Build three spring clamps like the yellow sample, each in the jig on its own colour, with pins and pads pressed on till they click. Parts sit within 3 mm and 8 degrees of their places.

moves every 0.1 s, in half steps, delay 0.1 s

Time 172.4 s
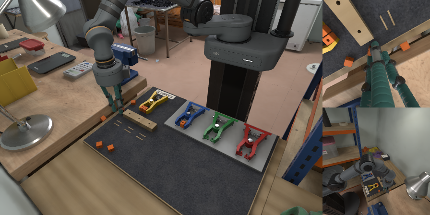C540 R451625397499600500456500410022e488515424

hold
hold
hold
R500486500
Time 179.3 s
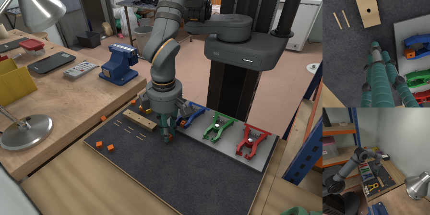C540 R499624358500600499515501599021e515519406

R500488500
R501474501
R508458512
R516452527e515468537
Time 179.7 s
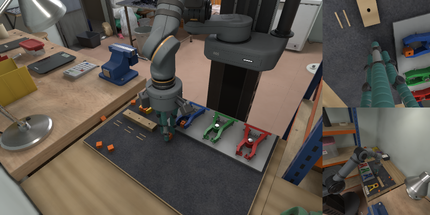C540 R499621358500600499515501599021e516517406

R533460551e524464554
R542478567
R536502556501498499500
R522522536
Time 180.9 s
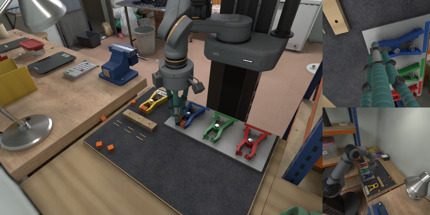C540 R509617373500600499514501599021e522509419

R500508500
R500510500
R500510500
R500508500
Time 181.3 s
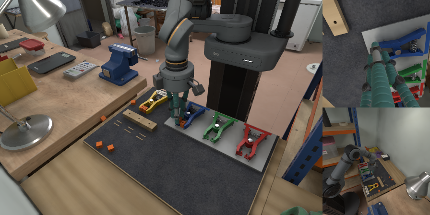C540 R509619373500600499515501599021e522510419

R500508500
R500508500
R500508500
hold
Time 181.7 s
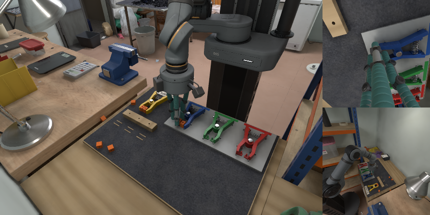C540 R509620373499600499515501599021e522511418

R499502501
hold
R500500500
hold
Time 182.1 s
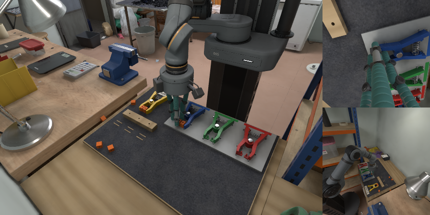C540 R509621373500600499515501599021e522511418

R500506500
R500510500
R500516500
R500520500
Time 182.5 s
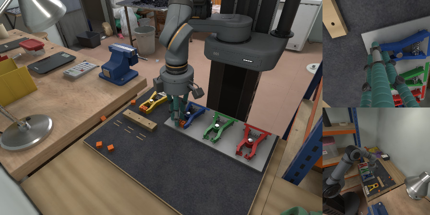C540 R509621373499600498515502599021e522511418

R500526500
R500530500
hold
hold
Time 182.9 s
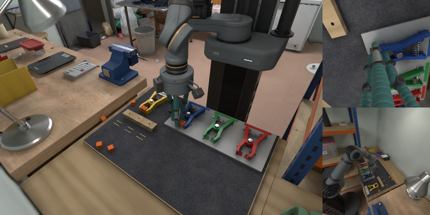C540 R509621373500600498515502599021e522512418

R500516500
R500504500504500501510
R500502500503500500508
hold
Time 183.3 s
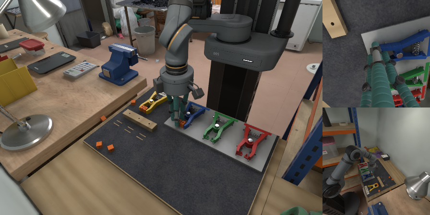C540 R509621373500600499515501599022e522511418

hold
R500498500
hold
hold
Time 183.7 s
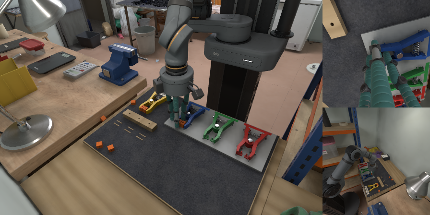C540 R509622373500600499515501599029e522512418

hold
R500488500
R500474500
R500464500
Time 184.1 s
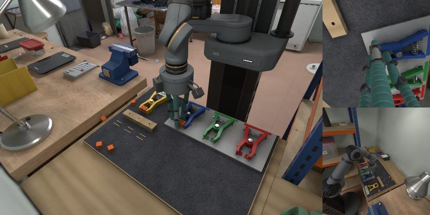C540 R509620373500600499515501599029e522511418

R499462499500504500500
R484470491500522500500
R466480483500542500503
R445488475500556500500
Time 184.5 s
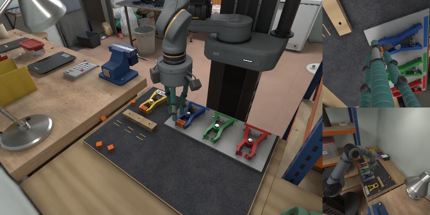C540 R505612371500600499531501595030e521508420

R425490467500564500500
R411494461500566500500e451536467
R405498456500568500500
R404502457500566500500
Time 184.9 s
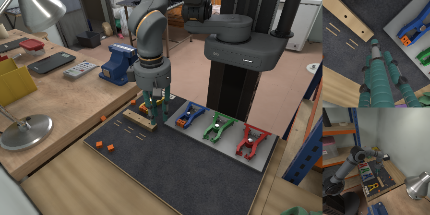C540 R489610364500600499568500573032e513512415

R403502456500564503500
R404506454500562503500
R405508456500562503500
R413512460499560501500
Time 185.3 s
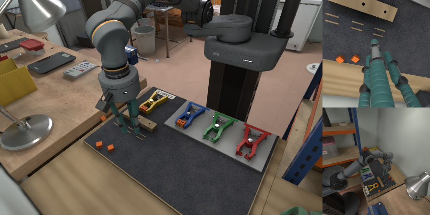C540 R468611355501600500595500533032e501522404

R426514466497554503500
R446518476499540504500
R466518483500528503500
R484512491500514503500
